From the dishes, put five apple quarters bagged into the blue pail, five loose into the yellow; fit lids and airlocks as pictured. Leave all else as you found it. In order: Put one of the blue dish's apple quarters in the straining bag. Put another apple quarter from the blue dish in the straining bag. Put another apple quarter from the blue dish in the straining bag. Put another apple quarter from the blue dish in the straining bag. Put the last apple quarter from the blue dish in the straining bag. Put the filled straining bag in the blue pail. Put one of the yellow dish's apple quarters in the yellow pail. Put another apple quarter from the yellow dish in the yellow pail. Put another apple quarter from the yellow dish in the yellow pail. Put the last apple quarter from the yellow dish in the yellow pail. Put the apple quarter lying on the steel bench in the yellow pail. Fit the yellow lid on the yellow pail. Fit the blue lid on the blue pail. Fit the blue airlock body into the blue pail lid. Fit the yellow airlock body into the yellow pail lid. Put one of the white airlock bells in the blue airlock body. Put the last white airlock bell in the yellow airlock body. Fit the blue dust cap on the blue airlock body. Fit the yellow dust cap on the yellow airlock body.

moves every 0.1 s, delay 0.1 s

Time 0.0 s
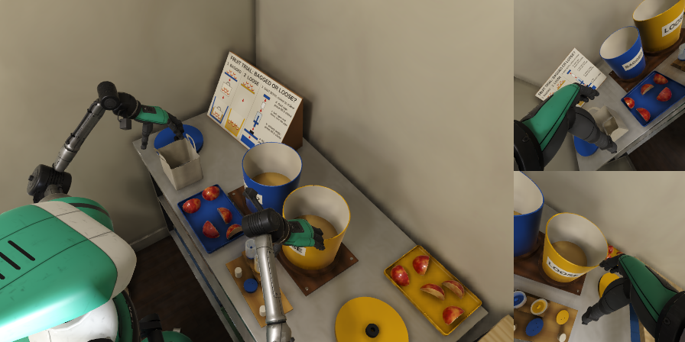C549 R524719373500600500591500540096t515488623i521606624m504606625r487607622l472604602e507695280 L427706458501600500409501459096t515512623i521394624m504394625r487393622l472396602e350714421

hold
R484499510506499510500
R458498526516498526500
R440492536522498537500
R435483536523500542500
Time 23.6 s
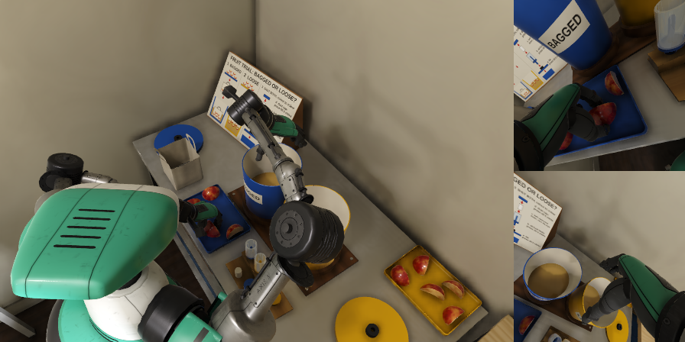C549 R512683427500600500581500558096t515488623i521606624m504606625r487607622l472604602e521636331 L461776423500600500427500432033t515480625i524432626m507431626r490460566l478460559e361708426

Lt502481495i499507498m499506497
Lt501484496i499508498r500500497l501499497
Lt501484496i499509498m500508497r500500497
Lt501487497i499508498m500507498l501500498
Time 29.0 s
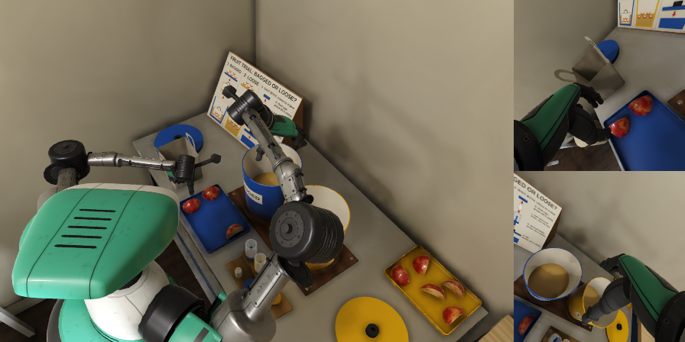C549 R512683427500600500581500558096t515488623i521606624m504606625r487607622l472604602e521636331 L442756450501600498546498411050t515486624i524421625m506421625r490460566l478461560e367701430

L502515491
hold
hold
hold
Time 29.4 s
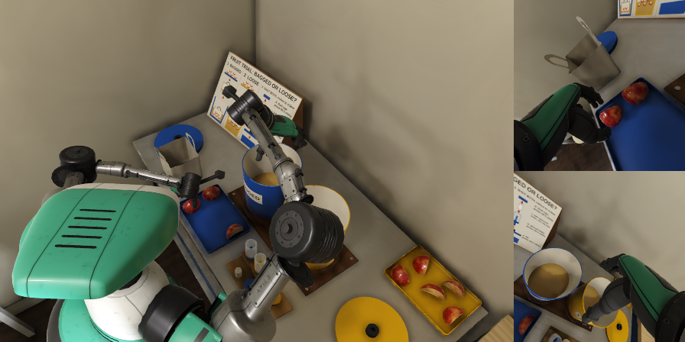C549 R512683427500600500581500558096t515488623i521606624m504606625r487607622l472604602e521636331 L443764446500600500548500412050t515486624i524421625m506421625r490460566l478461560e371706431

L500512500e501500500
L500524500
L500529500
L499526501499501500500
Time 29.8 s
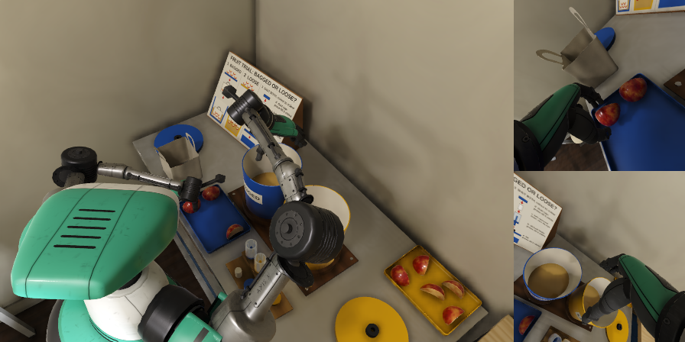C549 R512683427500600500581500558096t515488623i521606624m504606625r487607622l472604602e521636331 L443770446500600500548500412050t515486624i524421625m506421625r490460566l478461560e371706430

L499516500
hold
Lm500499500
hold
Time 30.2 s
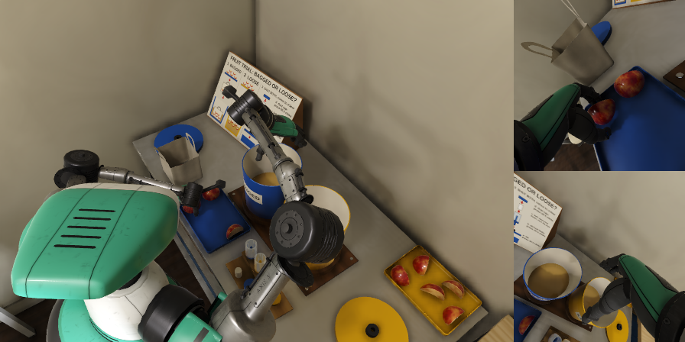C549 R512683427500600500581500558096t515488623i521606624m504606625r487607622l472604602e521636331 L443776446500600499547500412050t515486624i524421625m506421625r490460566l478461560e372709430

Lt500497500i500503500m500503500
Lt500492500i500508500m500509500
Lt500488500i500512500m500512500
Lt500489500i500512500m500512500
Lt500490500i500513500m500512500
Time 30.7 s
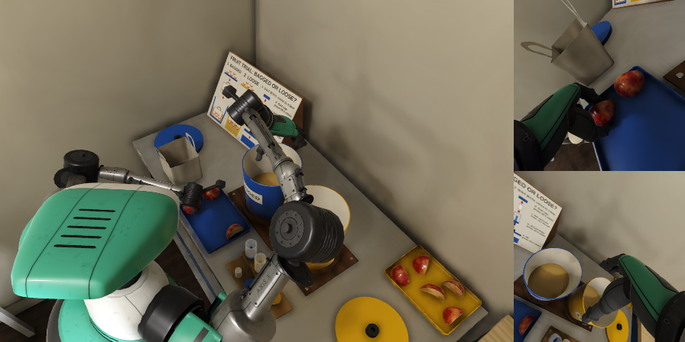C549 R512683427500600500581500558096t515488623i521606624m504606625r487607622l472604602e521636331 L443776446500600499548499412033t515478625i524429626m507430626r490460566l478461560e372709430

Lt501497499i500501499m500501499
L500500500t501489497i499502498m499502497r500499498l501500498
Lt502481494i498504497m499504496r500500497
Lt502482495i499507498m499507497l501500497
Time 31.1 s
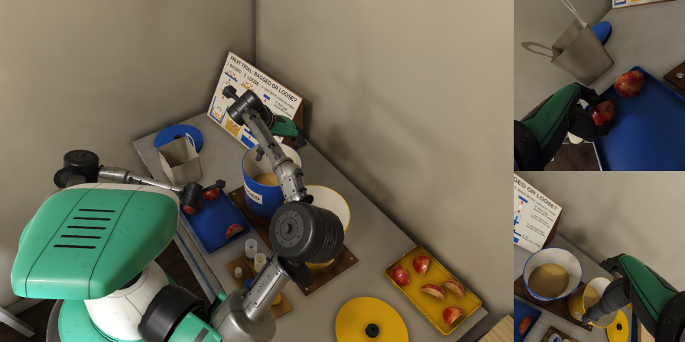C549 R512683427500600500581500558096t515488623i521606624m504606625r487607622l472604602e521636331 L443776446500600499548499412032t515478624i524430625m506431625r490460565l479461559e372709430

Li499510498m500509497r500500497
Lt501484497i499511498r500500497l501500497
hold
Li499510498r500500497l500500498
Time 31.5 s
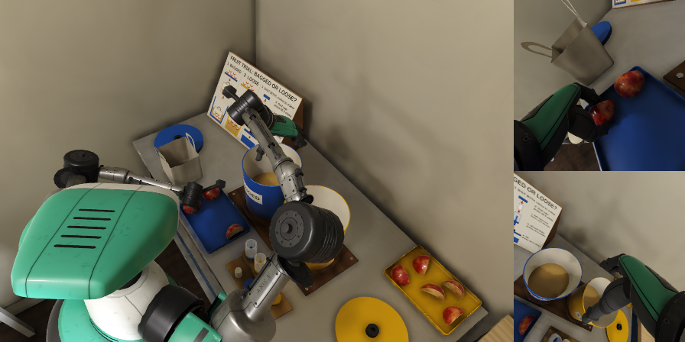C549 R512683427500600500581500558096t515488623i521606624m504606625r487607622l472604602e521636331 L443776446500600499548499412031t515477624i524431625m506431625r490460561l479461556e372709430

L500497500t502483496i499509498l500500498
L500486500
L499472503r500499498l500499498
L496460515499501499500
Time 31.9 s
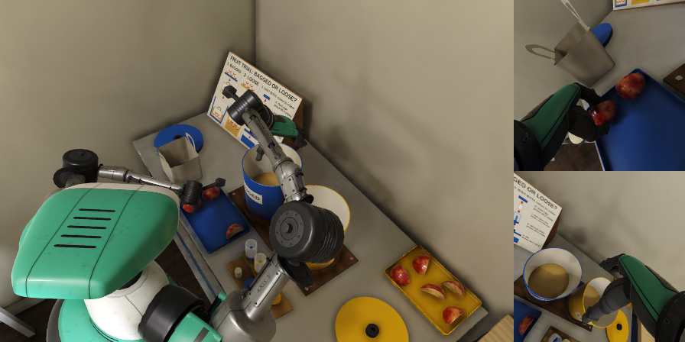C549 R512683427500600500581500558096t515488623i521606624m504606625r487607622l472604602e521636331 L443772446500600499547499412031t515477624i524431625m506432625r490460559l479460553e371708430

L493453528497503498500e482475500
L490450537496504498500m500508498r500499499l500499499
L489450541495505498500
L488452542495505498500
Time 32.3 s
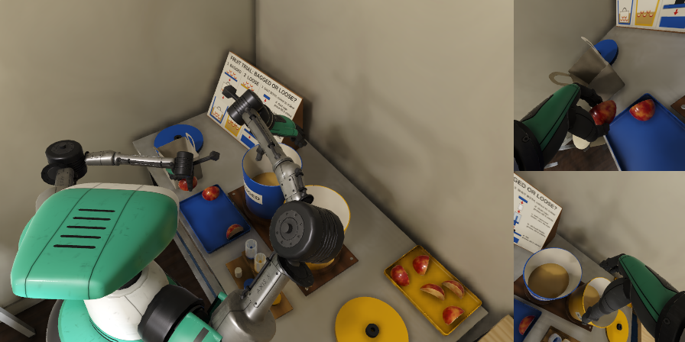C549 R512683427500600500581500558096t515488623i521606624m504606625r487607622l472604602e521636331 L439753458503600495544494410031t515477624i524431625m507432625r490459557l478459552e365700430

L487454544496505498500r499499499l500499499
L485459547496505498500
L484467548496504498500
L486491543497504498500
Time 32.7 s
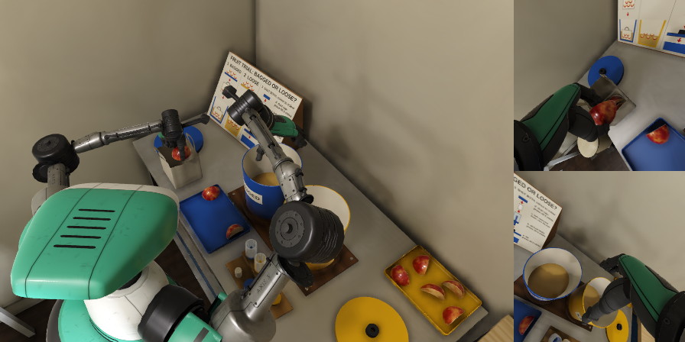C549 R512683427500600500581500558096t515488623i521606624m504606625r487607622l472604602e521636331 L434734476505599487536486408031t515477624i524431625m507432625r490458556l478458551e360693429

L490518534498503499500
L495538520e501507500
L500548507500500500500e501509500
L502551501
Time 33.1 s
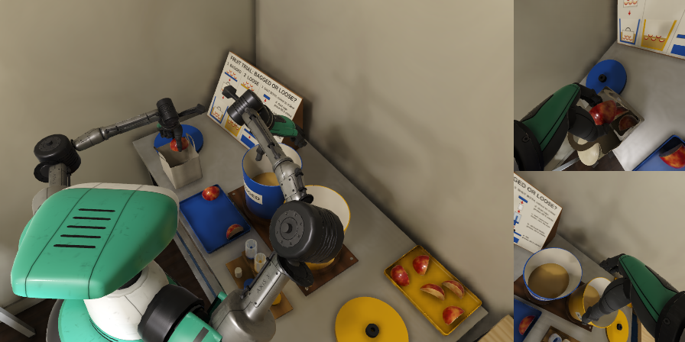C549 R512683427500600500581500558096t515488623i521606624m504606625r487607622l472604602e521636331 L430742489506598484533483407031t515477624i524431625m507432625r490458556l478458551e361694429

L502551499
L502543499
L502533499
L501517500
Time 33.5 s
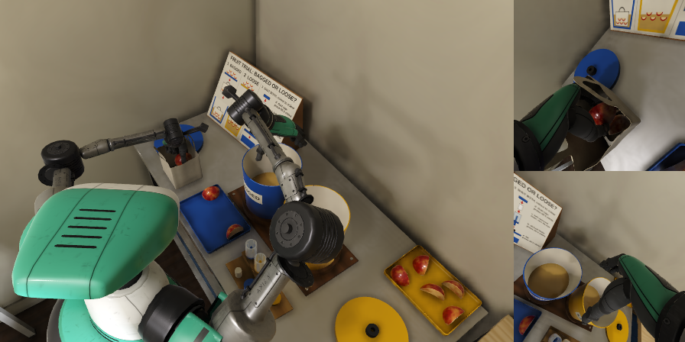C549 R512683427500600500581500558096t515488623i521606624m504606625r487607622l472604602e521636331 L431762489506599484533483407031t515477624i524431625m507432625r490458556l478458551e363699429

hold
L500500499
hold
hold
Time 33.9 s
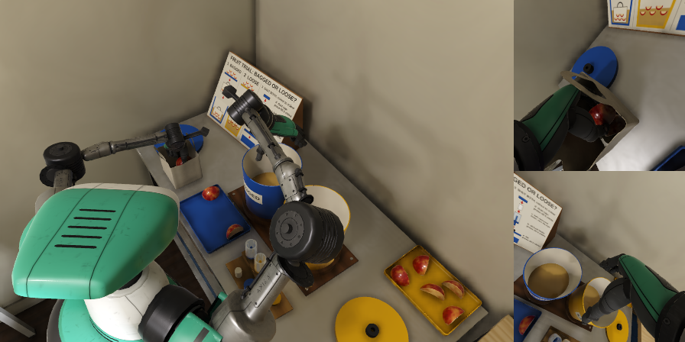C549 R512683427500600500581500558096t515488623i521606624m504606625r487607622l472604602e521636331 L431765489506599484533483407031t515477624i524431625m507432625r490458556l478458551e363701429

hold
L500499500t501491498i500504499m499504499
L500498500t500501500i500501500m500501500
Li500499500m500499500
L500495500t500501500i500498500m500498500
L500484500t500501500i500497500m500497500
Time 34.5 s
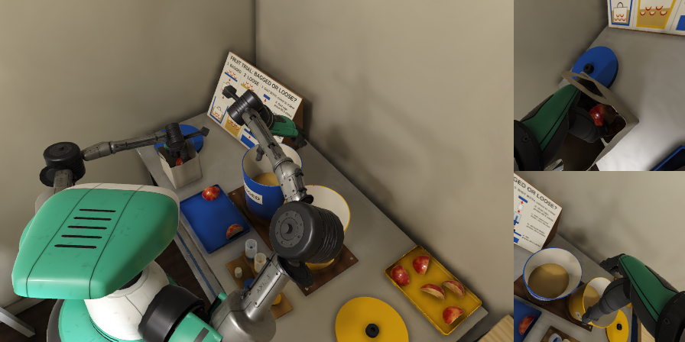C549 R512683427500600500581500558096t515488623i521606624m504606625r487607622l472604602e521636331 L431765489506599484533483407034t515479625i524430626m507431626r490458556l478458551e363701429

L500470500t500502500i500497500m500497500
L500454500t500508500i500492500m500491500r500500503l501502502
L501443500500501500500t500506500r500501504l500501503e498481501
L503437497501502500500r500502507l500501504
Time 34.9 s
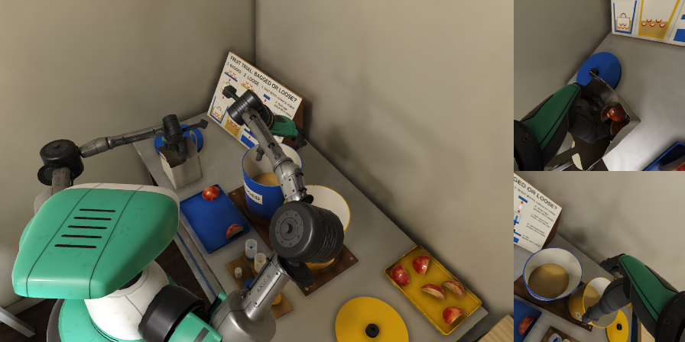C549 R512683427500600500581500558096t515488623i521606624m504606625r487607622l472604602e521636331 L431753489506599484533483407040t515482625i524426626m507426626r490458556l478458551e362698429

L507440492503505501500l500501503
L520458477507512502500r500501504l501502504
L532480464510518503500
L536509459510517503500r500500502l501501503
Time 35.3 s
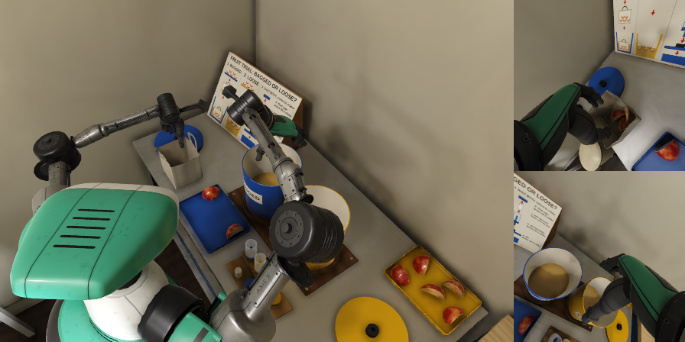C549 R512683427500600500581500558096t515488623i521606624m504606625r487607622l472604602e521636331 L435730485504599489525489404050t515486624i524421626m507421626r490460563l478460556e362691429

L534532462507511501500r500500502e509510503
L530547467503506500500e513513504
L527551471l500500501e519516505
L525552472e521520504
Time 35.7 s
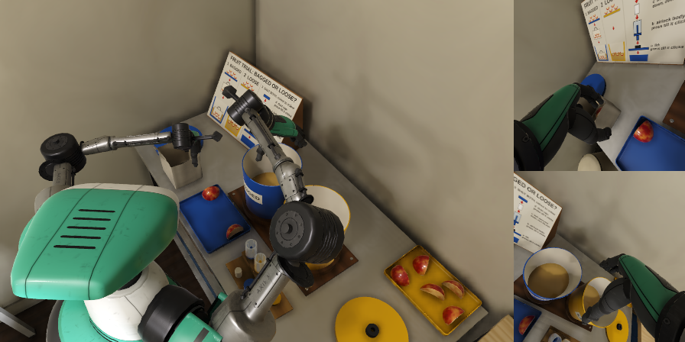C549 R512683427500600500581500558096t515488623i521606624m504606625r487607622l472604602e521636331 L449740470500600500508500400050t515486624i524421626m507421626r490460566l479461559e366695431

L523549473e523520503
L518539479
L513528485
L507515492
